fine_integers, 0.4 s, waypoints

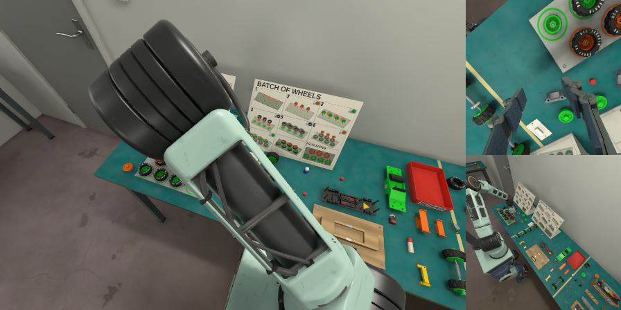R 346 366 123, 3 -4 -100, 31 95 -2, 63. Base. Camera -13 160 767, 53 20 -82, 35 -94 0
34579,36618,12304,4939,30616,-459,6269,0,0,0

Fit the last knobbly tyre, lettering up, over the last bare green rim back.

39553,22339,12240,7518,29767,-880,6270,-1,16,0
